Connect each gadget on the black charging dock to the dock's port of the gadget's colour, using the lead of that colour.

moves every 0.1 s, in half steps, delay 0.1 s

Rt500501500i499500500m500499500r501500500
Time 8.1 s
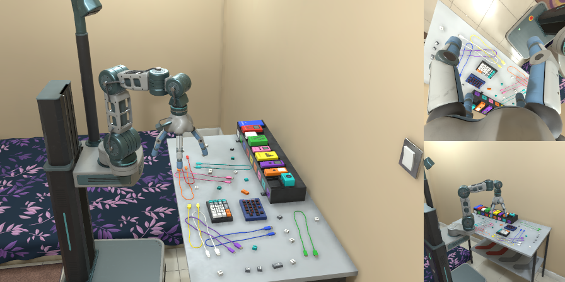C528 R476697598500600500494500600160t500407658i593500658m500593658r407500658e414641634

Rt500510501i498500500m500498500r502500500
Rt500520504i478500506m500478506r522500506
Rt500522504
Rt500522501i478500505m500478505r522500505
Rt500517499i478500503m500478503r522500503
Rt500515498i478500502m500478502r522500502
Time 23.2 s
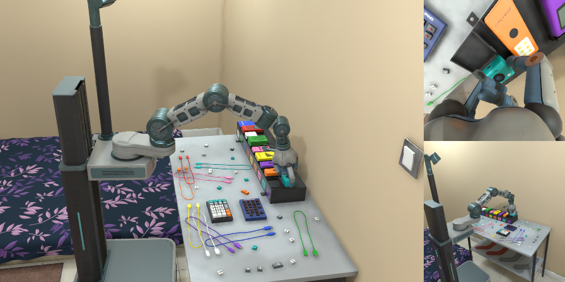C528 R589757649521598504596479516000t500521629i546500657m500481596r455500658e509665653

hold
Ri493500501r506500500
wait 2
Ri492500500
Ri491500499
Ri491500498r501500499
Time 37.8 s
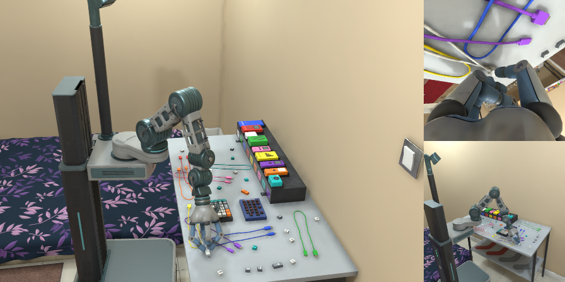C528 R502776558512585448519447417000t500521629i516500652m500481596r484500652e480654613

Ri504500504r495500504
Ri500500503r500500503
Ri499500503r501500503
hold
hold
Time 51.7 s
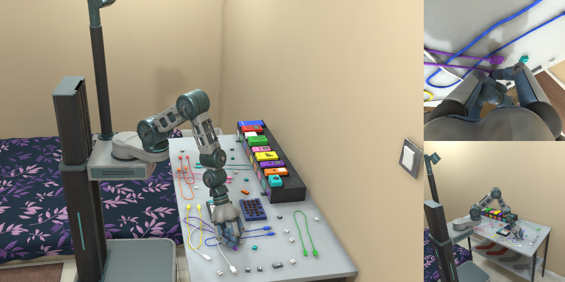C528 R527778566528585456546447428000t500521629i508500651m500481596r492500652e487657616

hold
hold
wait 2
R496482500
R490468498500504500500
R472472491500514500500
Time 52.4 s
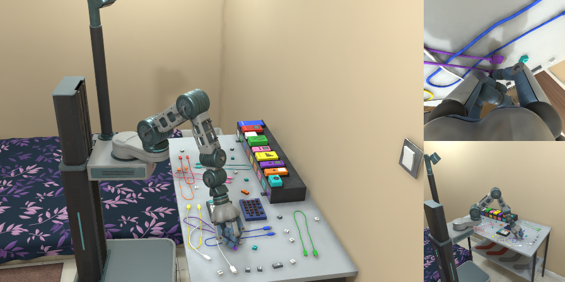C528 R526776566528585455546447428000t500521629i508500651m500481596r492500652e485655617

R454488486500526500500
R441496481500534500500
R436500480500534500500
R446502483500528500500
R459506488498522501500
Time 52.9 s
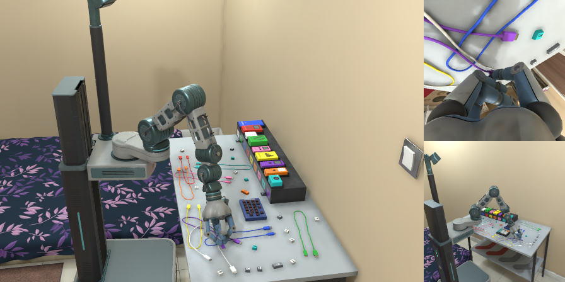C528 R512773561517585450526447419000t500521629i508500651m500481596r492500652e483653617

R478512495499514503500
R490518498
R497520497500500500500
R497518499
R498510501
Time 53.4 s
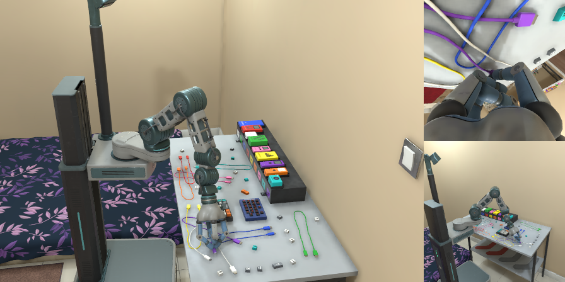C528 R508777560512585449520447418000t500521629i508500651m500481596r492500652e485656615

R500504500
hold
R500500500
Ri506500501r496500500
Ri508500500r492500500
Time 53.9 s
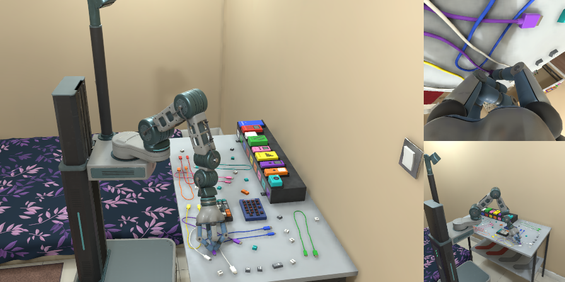C528 R508778560512585448520447418000t500521629i508500651m500481596r492500652e485656615

hold
Ri513500504r486500504
Ri508500505r492500505
Ri503500504r496500504
Ri499500503r500500503
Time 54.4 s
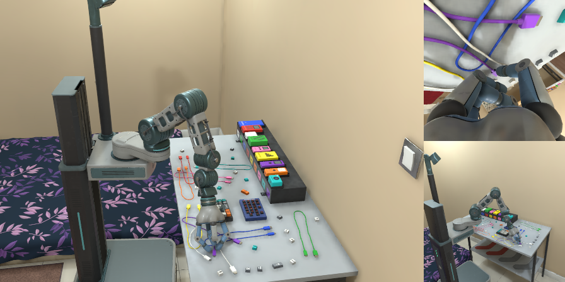C528 R508778560512585448520447418000t500521629i521500654m500481596r479500655e485656615

Ri499500503r501500502
hold
hold
hold
R500480500
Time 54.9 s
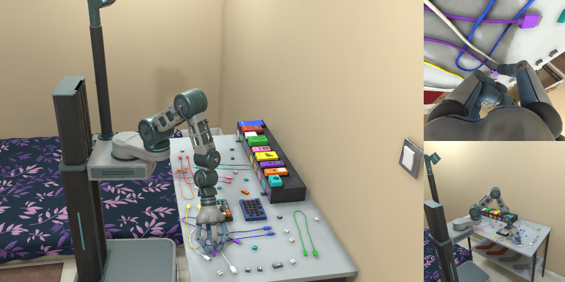C528 R508778560512585448520447418000t500521629i520500658m500481596r480500657e485656615

R503458497
R512448483
R526452466
R542466448e491500484
R552482435500498500500
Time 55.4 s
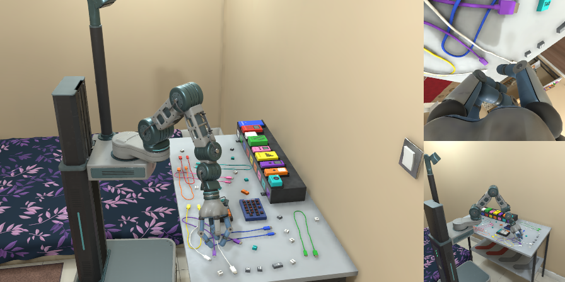C528 R513767553512585448520447418000t500521629i520500658m500481596r480500657e481651617

R552498430
R549506438500498500500
R539508454
R523506468
R510504484
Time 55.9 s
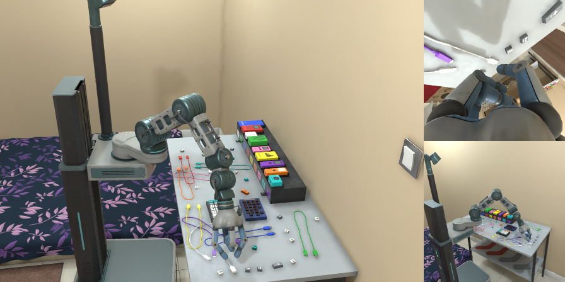C528 R524768539512585449521448418000t500521629i520500658m500481596r480500657e484660609

hold
hold
hold
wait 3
R502516499500486500500
R501534497499474498500
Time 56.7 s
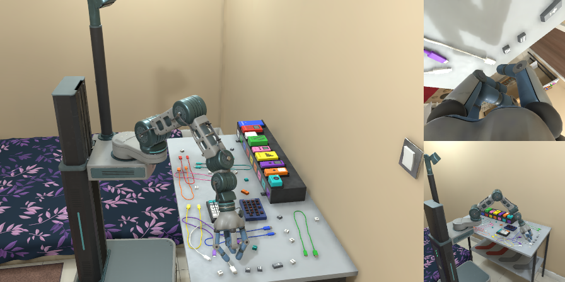C528 R525768538513585449522447418000t500521629i520500658m500481596r480500657e484661608

R497540497499476498500
R497534499500482500500
R500526500500488500500
R500520500
R499512498
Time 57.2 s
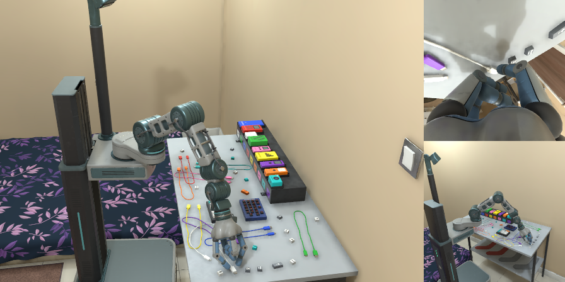C528 R525777538522585452536447423000t500521629i520500658m500481596r480500657e483665603

R500504500
hold
hold
Ri483500493r516500493
Ri481500490r519500490
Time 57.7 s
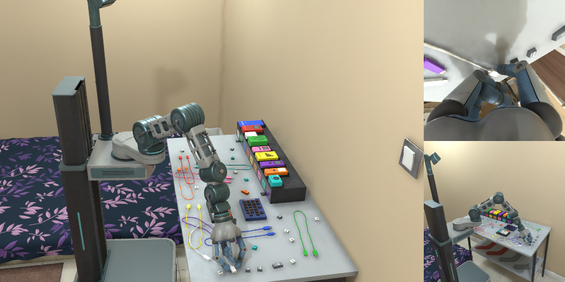C528 R525778538522585452536447423000t500521629i518500657m500481596r482500657e483665602

Ri482500490r518500490
Ri483500488r517500488
Ri483500488r517500488
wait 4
R499480503
R499460507
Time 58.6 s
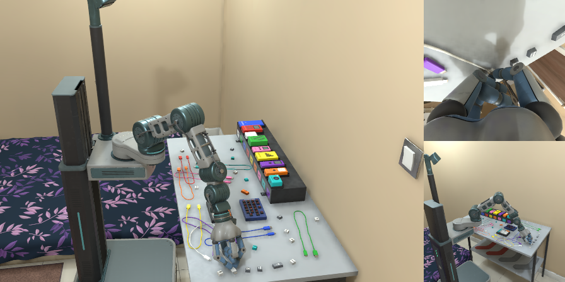C528 R524777538522585452536447423000t500521629i509500653m500481596r491500653e482664603

R497442517497492499500
R493434529497484497500
R489420540495480498500
R487412550494476496500
R486414557494472496500
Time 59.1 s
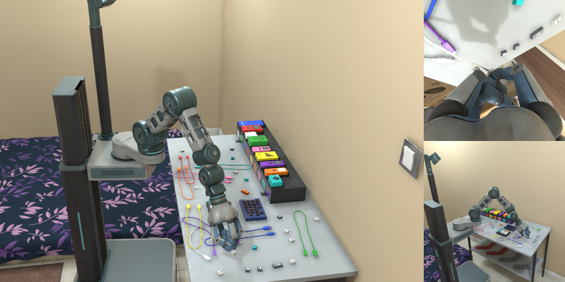C528 R523758547531582452545443431000t500521629i509500653m500481596r491500653e472648612

R481418559493468494500
R477422565492462493500
R472426570492456493500
R469432571494452492500
R469434573493452490500
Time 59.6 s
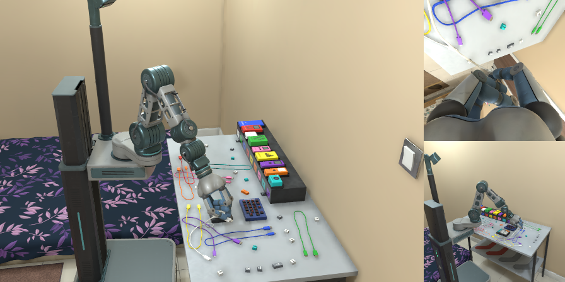C528 R517737564552576461561435455000t500521629i509500653m500481596r491500653e449635626

R468440576495452489500
R468446580497450488500
R468454580498448490500e410496514
R470462579499444492500e421498496
R472472579500440496500e437500478
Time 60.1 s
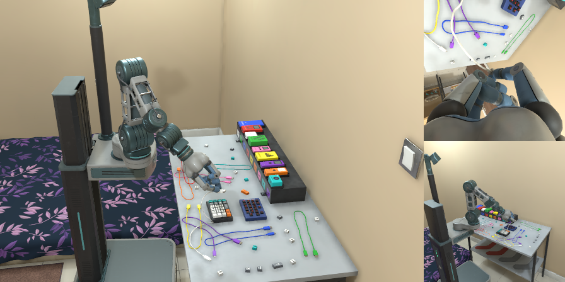C528 R509724586571570486568428488000t500521629i509500653m500481596r491500653e426633633

R476480579501438497500e450500463
R479486580503438497500e461502452
R478492582503438497500e474504448
R479498584502436499500e491506451
R481504583502436499500
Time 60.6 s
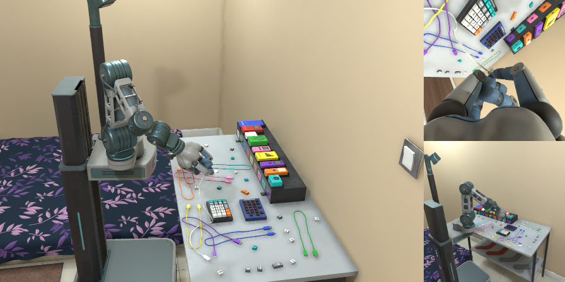C528 R503720608568568526564427525000t500521629i509500653m500481596r491500653e416633623

R484510582502440499500
R486514581502444499500
R487520583501450502500
R488526585497456503500
R490532584495458504500
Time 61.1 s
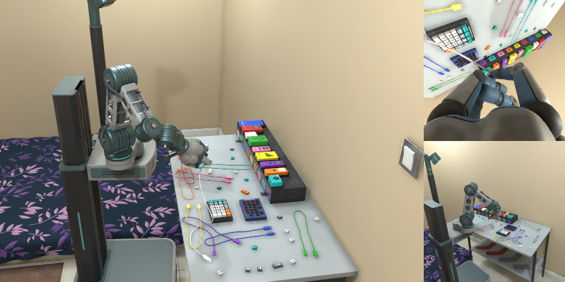C528 R498725631548569554545427552000t500521629i509500653m500481596r491500653e424635618

R491536581495460504500
R492538578495460504500
R491538581495460502500
R491536583495460502500
R494530584495462502500
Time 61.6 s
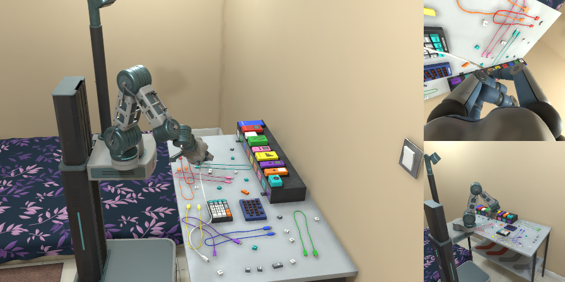C528 R495735653524573565524431568000t500521629i509500653m500481596r491500653e437636619

R496524579495470502500e540508519
R494518575496480502500e527508521
R493512571500486500500e521504523
R497508571500488500500e520504526
R498504573500488500500e519504529
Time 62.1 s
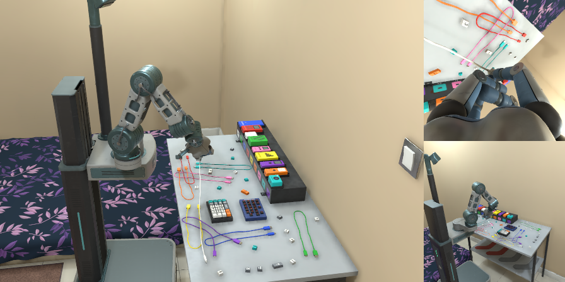C528 R494740674509574566511433574000t500521629i509500653m500481596r491500653e446638625

R498502573500488500500
R498502573500488500500
R498502573500488500500
R497500571502490499500
R498498573502490499500
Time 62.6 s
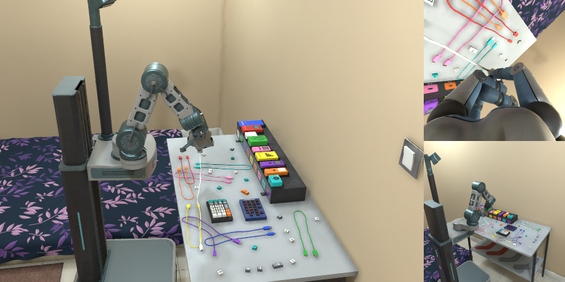C528 R493740693502574567503433574000t500521629i509500653m500481596r491500653e452638634

R496496574
R496494574500496500500
R495492572
R497490571499498498500
R497488571
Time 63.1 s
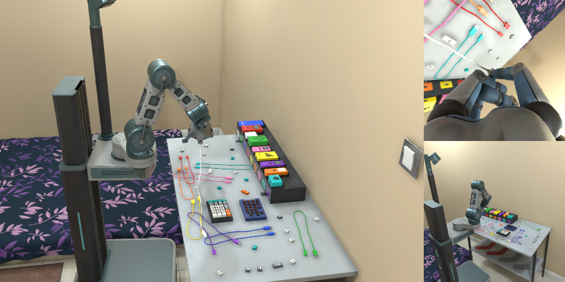C528 R492739713499575567500433575000t500521629i509500653m500481596r491500653e456637644

R497488571500498500500
R497490571
R497490571502498499500
R496490563502498499500
R498492549
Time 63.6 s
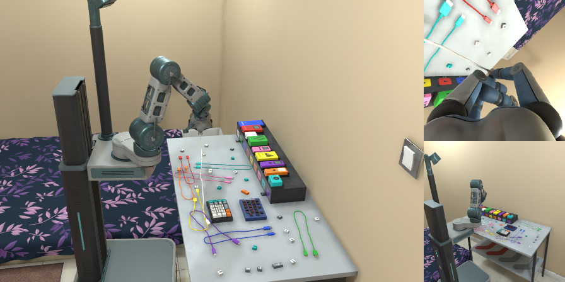C528 R491736732498574567498433574000t500521628i509500653m500481596r491500653e459637653

R498496529
hold
hold
hold
hold
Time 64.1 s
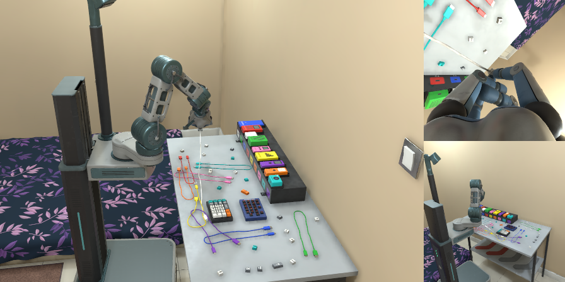C528 R491736735498574567498433574000t500521628i509500653m500481596r491500653e460637655

hold
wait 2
R519488507502504499500
R537476514503510501500
R550468519503512501500
R553466520504514500500
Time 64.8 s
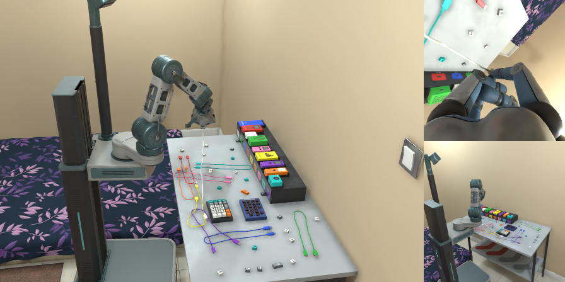C528 R497731738502573568502432573000t500521628i509500653m500481596r491500653e461637655

R554464522504514498500
R555464519504514498500
R553466520506514499500
R552468518506514499500
R550470519505512498500
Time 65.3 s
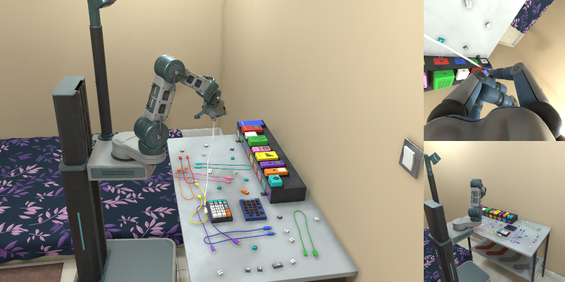C528 R512722743511570570511429569000t500521628i509500653m500481596r491500653e463637657

R547470521505512498500e508508503
R548472518506512499500
R547470516506512499500
R548472518505512498500
R546472519505510498500
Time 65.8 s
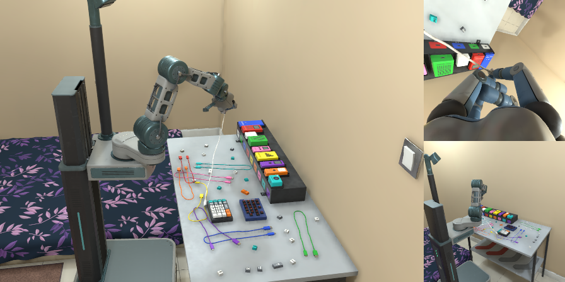C528 R525714748519567572518426564000t500521628i509500653m500481596r491500653e466639659

R542474514505510498500
R534478513504508498500
R519488509504506498500
R506496504
hold
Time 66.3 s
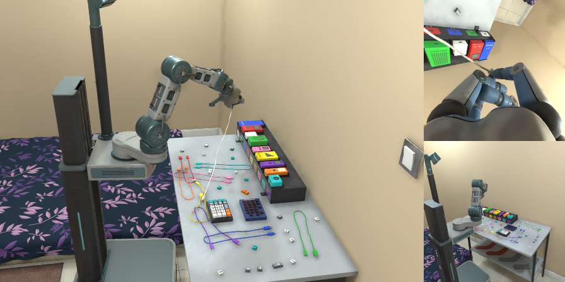C528 R532710751524564573520423561000t500521628i509500653m500481596r491500653e469639661

hold
hold
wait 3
R506492517
R510486533502502499500
R514484542
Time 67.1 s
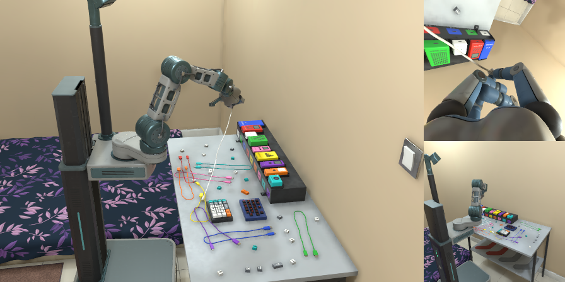C528 R533709753525564573520423560000t500521628i509500653m500481596r491500653e469639663

R513484544502502499500
R513484544502502499500
R513484544502504499500
R512484541
R510486533502502499500
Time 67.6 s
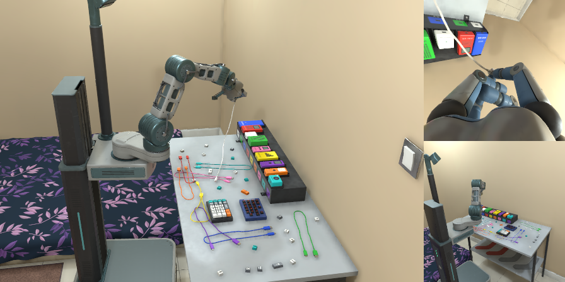C528 R537705765526563573521422559000t500521628i509500653m500481596r491500653e473641670

R506492519502502499500
hold
hold
hold
hold
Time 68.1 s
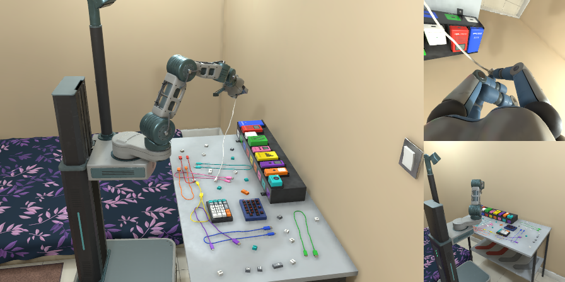C528 R538703768527562574522421558000t500521628i509500653m500481596r491500653e473641671

hold
hold
hold
hold
R494484481504502498500
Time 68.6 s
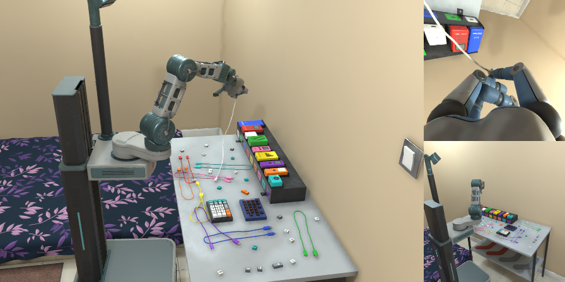C528 R538703768528562574522421558000t500521628i509500653m500481596r491500653e473641671

R486466460507506497500
R478446436511510495500
R472434423512514497500
R468424414514514496500
R467420407515516493500
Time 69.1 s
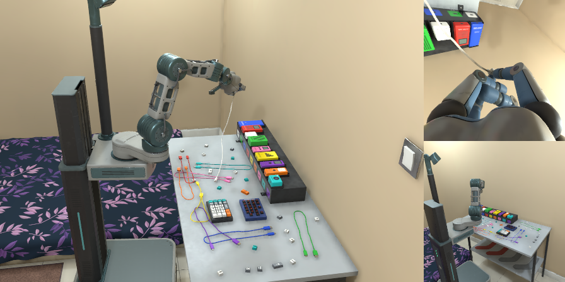C528 R533691754536555576524416549000t500521628i509500653m500481596r491500653e458635655

R471416406516516491500
R475414406514516492500
R486414410514518492500
R496414414516518491500
R505418423517524488500
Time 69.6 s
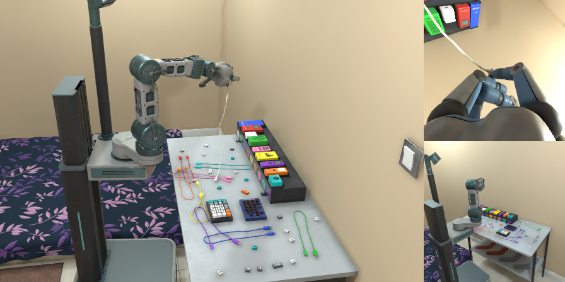C528 R527668729552540575523408533000t500521628i509500653m500481596r491500653e435633637

R511424432517528488500
R517428440516530486500
R526428440515532484500
R533426441514532483500
R536424444514532483500
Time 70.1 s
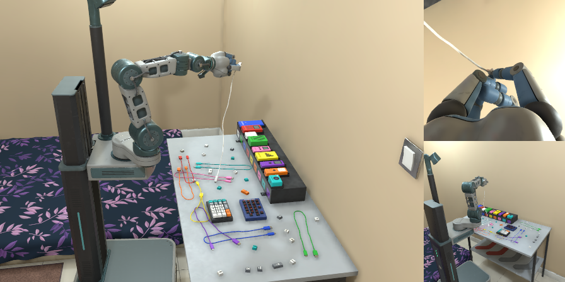C528 R532647711574522563517402514000t500521628i509500653m500481596r491500653e424635630

R536430449512532483500e504498485
R533434452510530484500e510498489
R526448460507524486500
R521460473506518489500
R513480485
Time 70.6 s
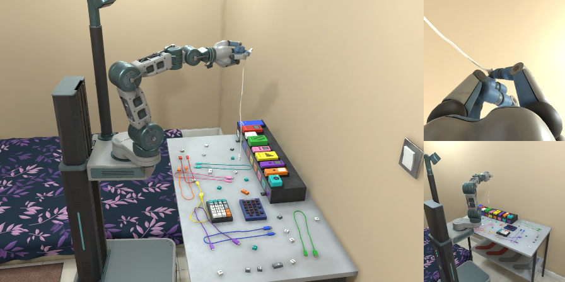C528 R541630698590506544505400502000t500521628i509500653m500481596r491500653e425635628

hold
hold
hold
hold
hold
